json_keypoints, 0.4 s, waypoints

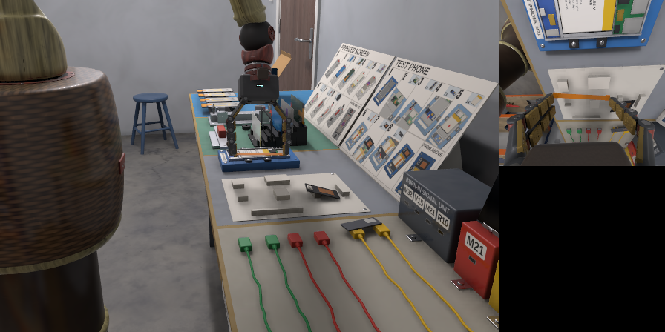R 504 79 882, -2 -43 -90, 100 4 -4, 111. Camera 377 -912 1217, 10 93 -35, 99 -10 0
{"arm": {"points": [506.4, 130.7, 990.4, 438.3, 76.7, 884.7, 569.4, 82.2, 879.1]}}

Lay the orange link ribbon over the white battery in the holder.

{"arm": {"points": [506.8, 228.5, 984.4, 445.4, 167.5, 879.2, 573.3, 185.3, 873.6]}}
